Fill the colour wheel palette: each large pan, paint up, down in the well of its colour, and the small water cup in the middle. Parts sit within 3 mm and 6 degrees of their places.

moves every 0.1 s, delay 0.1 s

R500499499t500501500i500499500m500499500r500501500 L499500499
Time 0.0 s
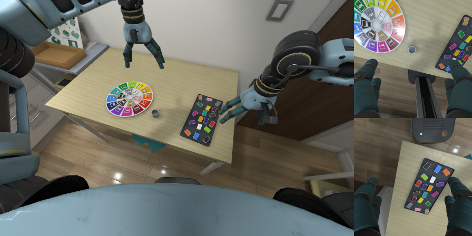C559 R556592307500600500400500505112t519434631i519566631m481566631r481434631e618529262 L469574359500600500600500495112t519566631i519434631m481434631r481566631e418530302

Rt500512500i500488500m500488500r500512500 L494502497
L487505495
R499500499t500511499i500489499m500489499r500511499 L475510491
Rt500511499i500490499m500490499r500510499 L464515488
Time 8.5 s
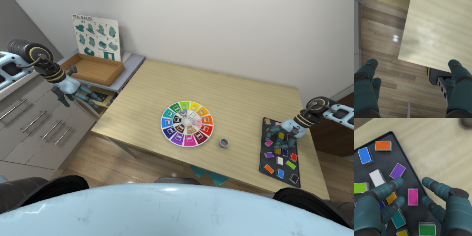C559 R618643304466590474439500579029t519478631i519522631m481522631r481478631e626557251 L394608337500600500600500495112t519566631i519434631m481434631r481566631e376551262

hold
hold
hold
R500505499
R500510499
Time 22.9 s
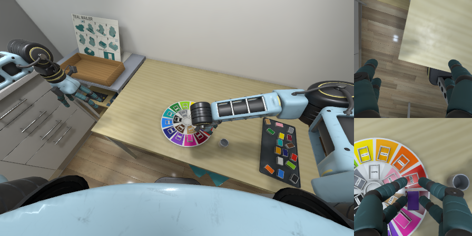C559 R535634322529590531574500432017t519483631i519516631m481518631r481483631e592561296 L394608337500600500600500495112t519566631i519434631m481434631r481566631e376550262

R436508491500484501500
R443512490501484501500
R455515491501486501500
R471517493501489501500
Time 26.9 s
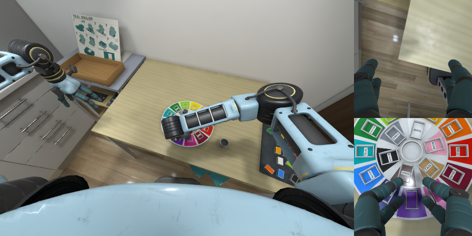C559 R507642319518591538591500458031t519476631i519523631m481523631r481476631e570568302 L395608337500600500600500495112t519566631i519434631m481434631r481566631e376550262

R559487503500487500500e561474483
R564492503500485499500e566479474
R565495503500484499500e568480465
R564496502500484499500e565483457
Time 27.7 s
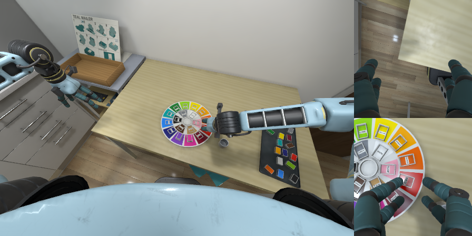C559 R546636321504591542600501490031t519476631i519523631m481523631r481476631e612554281 L394609337500600500600500495112t519566631i519434631m481434631r481566631e376550262

R565499503500484500500e536508424
R565499503500484499500e527509427
R566500502500484499500
R565500502501484499500
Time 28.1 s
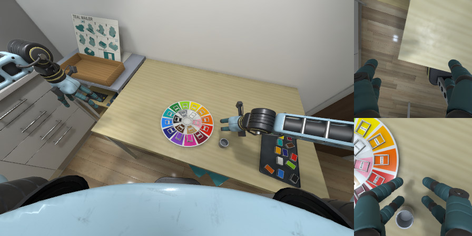C559 R567635323495591542600501509031t519476631i519523631m481523631r481476631e625555256 L394608337500600500600500495112t519566631i519434631m481434631r481566631e376550262

R565501503501484499500
R564501503501484499500
R564501503500483499500
R564502502500483500500
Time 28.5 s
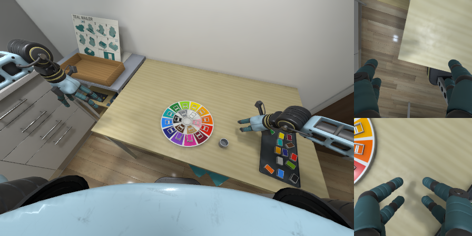C559 R589636324488591541596500527031t519476631i519523631m481523631r481476631e628557238 L394608337500600500600500495112t519566631i519434631m481434631r481566631e376550263

R564503502500483500500
R564504502501484500500
R560507502501484499500
R554511502500485499500
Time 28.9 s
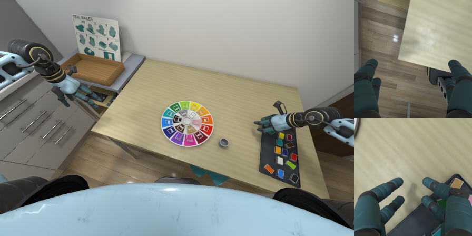C559 R611637325480591537589501545031t519476631i519523631m481523631r481476631e628557234 L394608337500600500600500495112t519566631i519434631m481434631r481566631e376550263

R542515501500487499500
R527517501500489499500
R514515500501493499500
hold
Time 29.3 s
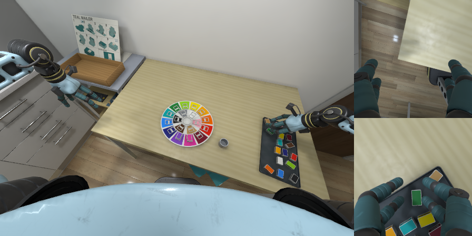C559 R626641325474590534581501559031t519476631i519523631m481523631r481476631e628557239 L394608337500600500600500495112t519566631i519434631m481434631r481566631e375550263

hold
hold
hold
hold
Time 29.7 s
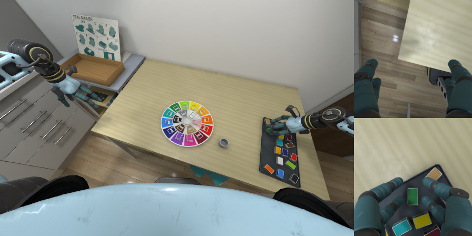C559 R628644325474590534579500561031t519476631i519523631m481523631r481476631e628557241 L394608337500600500600500495112t519566631i519434631m481434631r481566631e376550263

hold
hold
R498500499
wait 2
R499499499
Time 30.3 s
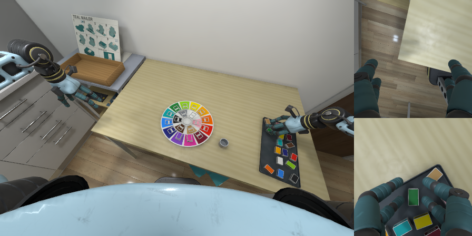C559 R628644325474590534579500561031t519476631i519523631m481523631r481476631e628557241 L394608337500600500600500495112t519566631i519434631m481434631r481566631e376550263

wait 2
R500504500500499500500
R501510500
R500513500
R500513500
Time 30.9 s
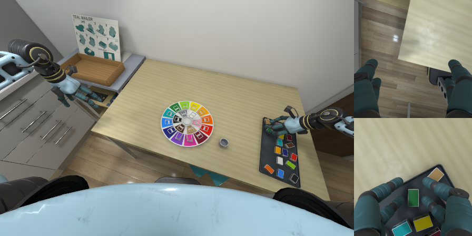C559 R628646325474591533579500562031t519476631i519523631m481523631r481476631e628557242 L394608337500600500600500495112t519566631i519434631m481434631r481566631e376550263

R500510499
R500507499
R500504499
hold
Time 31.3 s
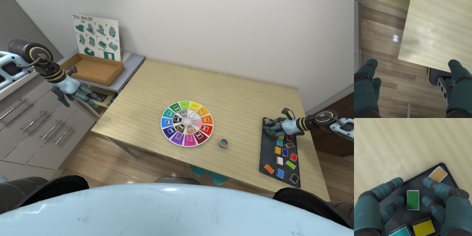C559 R628649326474590533578500562031t519476631i519523631m481523631r481476631e627558244 L394608337500600500600500495112t519566631i519434631m481434631r481566631e376550263

hold
hold
Rt500505500i500495500m500495500r500505500
hold
Rt500505500i500495500m500495500r500505500
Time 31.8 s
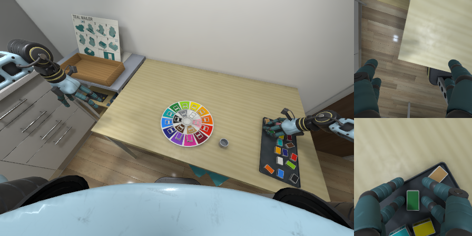C559 R628650326474591533579500562026t519479631i519521631m481521631r481479631e627558245 L394608337500600500600500495112t519566631i519434631m481434631r481566631e376550263

Rt500504499i500495499m500495499r500506499
Rt500510496i500485494m500485494r500516494
Rt500515493i500477489m500476489r500524489
Rt500511495i500483492m500480491r500520491
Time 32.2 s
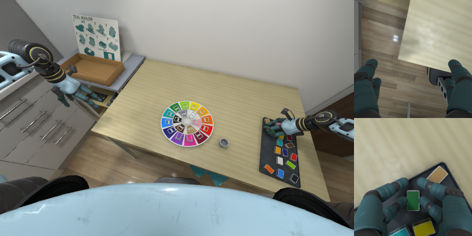C559 R628650326474591533579500562006t519488629i519510628m481517630r481483631e627558245 L394608337500600500600500495112t519566631i519434631m481434631r481566631e376550263

Rt500492504i500511505m500500501r500500501
R500498499r500499501
R500492499
R498484499r500501500
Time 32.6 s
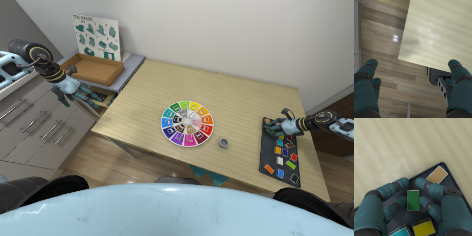C559 R628650326474591533579500562013t519484631i519514630m481518631r481482631e627558245 L394608337500600500600500495112t519566631i519434631m481434631r481566631e376550263

R492473502
R482466505m500498500r500502500
R466468509500501500500
R452475513r500503500
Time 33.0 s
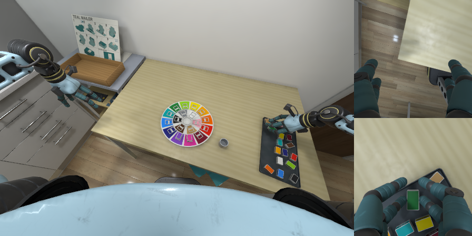C559 R624641327474591534579500562018t519483631i519517631m481518632r481482632e627557241 L394608337500600500600500495112t519566631i519434631m481434631r481566631e375550263

R442483516m500497499r500503499
R438488518
R437492518500501501500
R437494517m500497499r500503499
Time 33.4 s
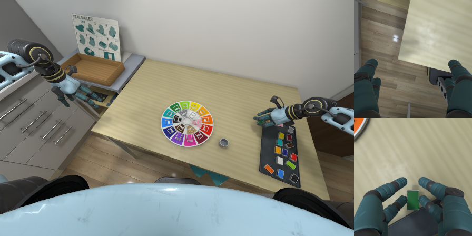C559 R605635332475591533579500561018t519483631i519517631m481518632r481482632e628556242 L394608337500600500600500495112t519566631i519434631m481434631r481566631e376550263

R437496517e495497534
R437497517500501500500m500496499e492495538
R438497518m500496498r500504498e489494541
R438498518e485496544
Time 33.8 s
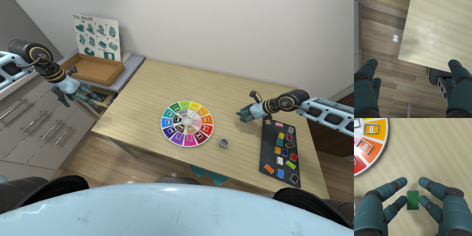C559 R584634338475591533580500560018t519483631i519517631m481518632r481482632e626555253 L394608337500600500600500495112t519566631i519434631m481434631r481566631e376550263

R438498517e482496545
R438499517501501501500
R438498517r500504499
R437499517m500496499r500505499
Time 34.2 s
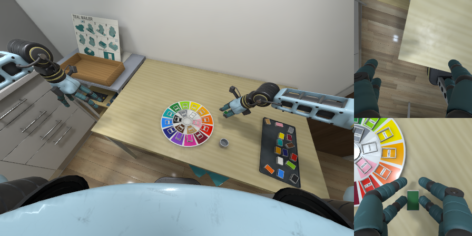C559 R563634345475591534581500559018t519483631i519517631m481518631r481482631e620554268 L394608337500600500600500495112t519566631i519434631m481434631r481566631e376550262

R437499517500501500500
R437500517
R438500517m500495499
R438501517501501501500e457503537
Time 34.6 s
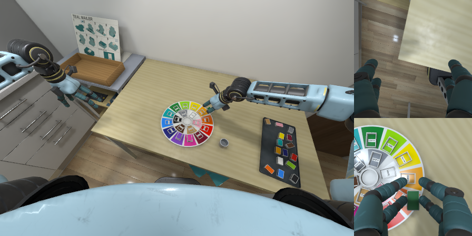C559 R541634351476591534581500558018t519483631i519517631m481518631r481483631e609555283 L394608337500600500600500495112t519566631i519434631m481434631r481566631e376550262

R439501517501501501500e451504536
R439501517
R439502518
R440505517501501500500m500494498r500505498
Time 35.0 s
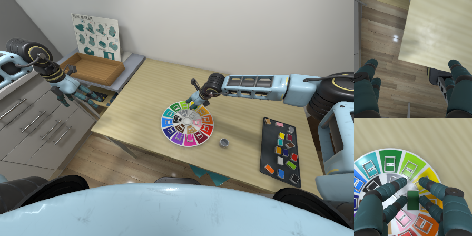C559 R520634357476591534582500558018t519483631i519517631m481518631r481482631e594555296 L394608337500600500600500495112t519566631i519434631m481434631r481566631e376550262

R445509516r500506498
R452512513
R467516509501501501500
R482517505
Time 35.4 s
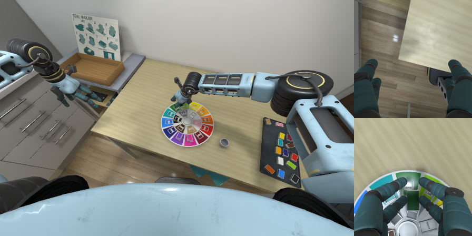C559 R501637362476591534582500557018t519483631i519517631m481518631r481483631e576560302 L394608336500600500600500495112t519566631i519434631m481434631r481566631e376550262

R494512502
hold
R501501500
R501500499500500500500m500494498
